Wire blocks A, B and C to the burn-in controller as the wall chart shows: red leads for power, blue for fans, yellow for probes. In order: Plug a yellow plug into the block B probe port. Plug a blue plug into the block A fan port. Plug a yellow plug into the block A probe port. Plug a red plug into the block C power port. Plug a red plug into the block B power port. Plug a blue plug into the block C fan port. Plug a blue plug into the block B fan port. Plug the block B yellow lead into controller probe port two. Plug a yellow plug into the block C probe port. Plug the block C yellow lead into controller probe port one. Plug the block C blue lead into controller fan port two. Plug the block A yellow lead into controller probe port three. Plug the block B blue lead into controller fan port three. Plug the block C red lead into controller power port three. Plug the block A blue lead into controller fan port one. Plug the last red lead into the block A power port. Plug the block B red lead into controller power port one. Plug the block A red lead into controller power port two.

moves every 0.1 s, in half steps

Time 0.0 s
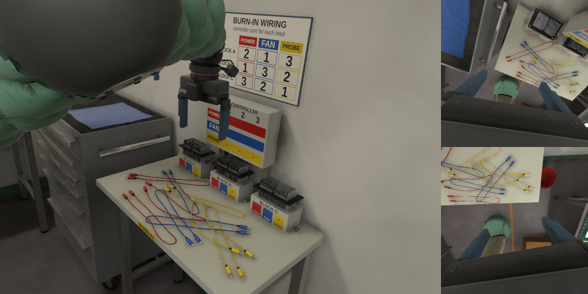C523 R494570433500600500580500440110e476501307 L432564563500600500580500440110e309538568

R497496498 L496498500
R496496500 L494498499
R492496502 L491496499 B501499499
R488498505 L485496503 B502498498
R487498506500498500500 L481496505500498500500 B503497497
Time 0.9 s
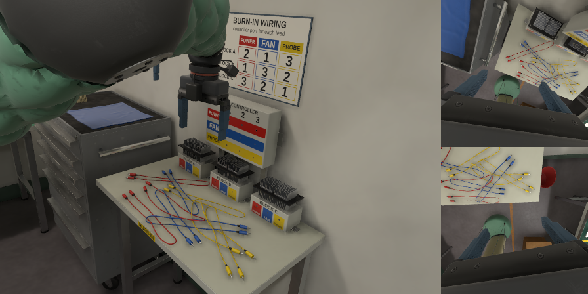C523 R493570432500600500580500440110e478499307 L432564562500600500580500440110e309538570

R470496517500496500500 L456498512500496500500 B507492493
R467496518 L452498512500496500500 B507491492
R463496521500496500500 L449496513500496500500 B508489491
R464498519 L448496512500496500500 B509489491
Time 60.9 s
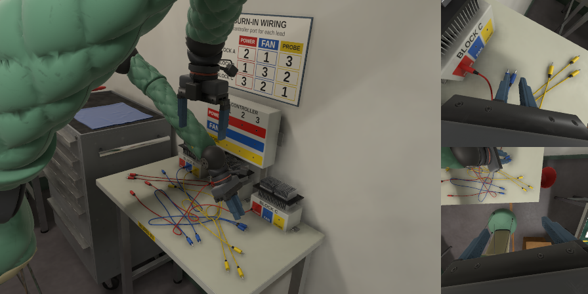C523 R493570432500600500580500440110e498469314 L528660475548582469446499416021e412544548

hold
hold
L483508503500502500504
L470522505501502501500
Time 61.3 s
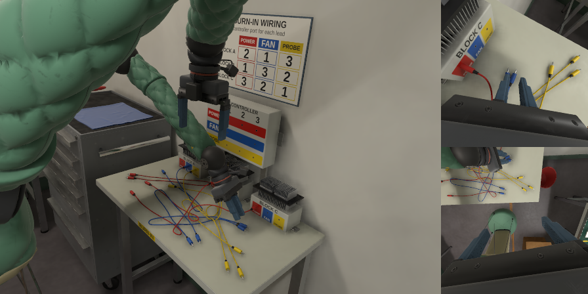C523 R493570432500600500580500440110e498469314 L527661476547582468445499416021e412544549

L468532505
L475534503
L486528500
L492520500501500501500e511520494
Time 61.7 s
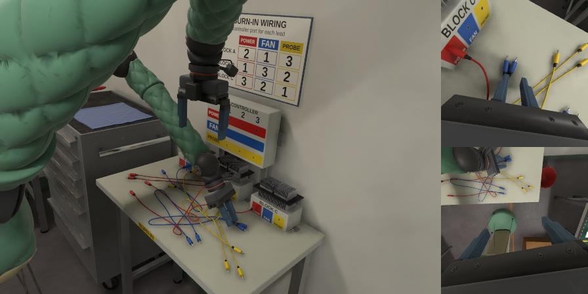C523 R493570432500600500580500440110e498470314 L522668477547583469445499417025e411548550

L499510504
L504502510
L507500515
L510500518
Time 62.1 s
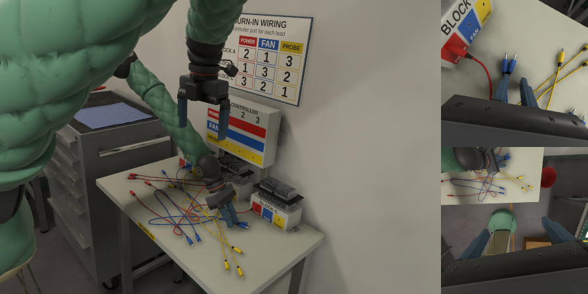C523 R493570432500600500580500440110e498469314 L524670478546583469445500417024e412548550

L509498511
L503496500
L497496489
L494494480
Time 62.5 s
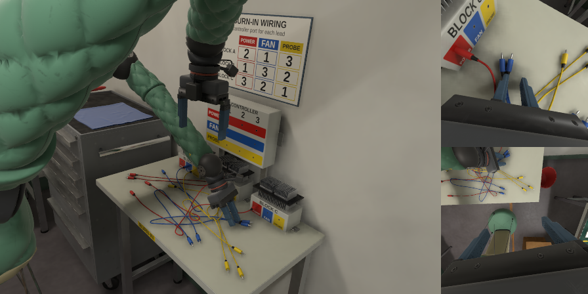C523 R493570432500600500580500440110e498470314 L525669479546583469445499417025e412549550

L504496476e521508484
L514498477
L517500483
L514502486
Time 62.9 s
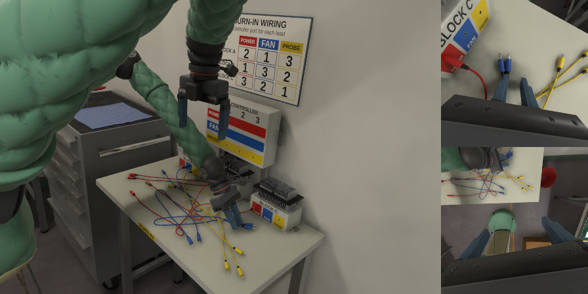C523 R493570432500600500580500440110e498470314 L527669475546583469445500417025e416548547

hold
L501500496
hold
L497500497499500499476
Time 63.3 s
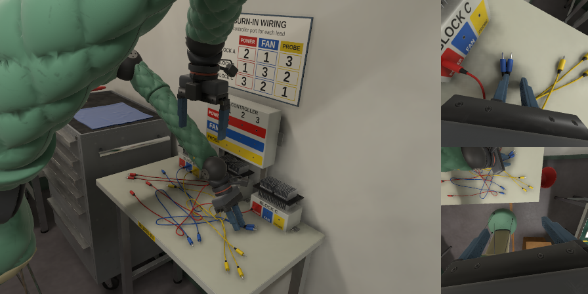C523 R493570432500600500580500440110e498470314 L529670474546583469445500416025e417549546

hold
hold
hold
hold
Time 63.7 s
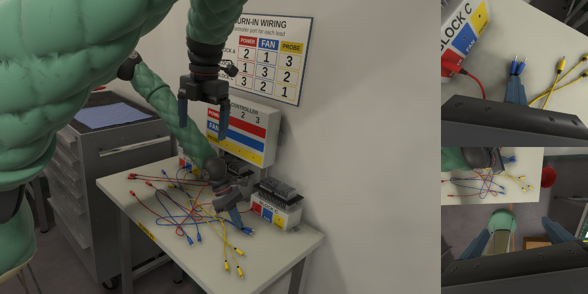C523 R493570432500600500580500440110e498470314 L529670474547583469445500416000e417549546

hold
hold
hold
L496496499
